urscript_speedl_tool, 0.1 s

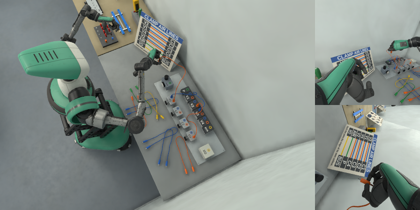R 27 1114 758, 77 61 21, -25 -1 97, 1, tips 18 35 106, 19 56 108, 6 45 62, -10 43 55, -22 42 50. L -289 1101 954, 38 71 -60, -92 21 -34, 13, tips 17 -27 107, 18 -66 108, 6 -43 75, -10 -40 66, -22 -39 60. Base. Camera 1425, 0 93 37, 100 0 0

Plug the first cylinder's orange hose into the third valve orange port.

speedl(in_tool([-0.122, -0.060, -0.014, -0.08, -0.52, -0.09]), a=5) # right
rq_move(255) # right
set_thumb([0.000, 0.000, 0.000]) # right
set_index([0.000, 0.000, 0.000]) # right
set_middle([0.000, 0.000, 0.000]) # right
set_ring([0.000, 0.000, 0.000]) # right
set_little([0.000, 0.000, 0.000]) # right
speedl(in_tool([0.000, 0.000, 0.000, 0.00, 0.00, 0.00]), a=5) # left
rq_move(222) # left
set_thumb([0.000, 0.000, 0.000]) # left
set_index([0.000, 0.000, 0.000]) # left
set_middle([0.000, 0.000, 0.000]) # left
set_ring([0.000, 0.000, 0.000]) # left
set_little([0.000, 0.000, 0.000]) # left
set_base([0.000, 0.000, 0.00])
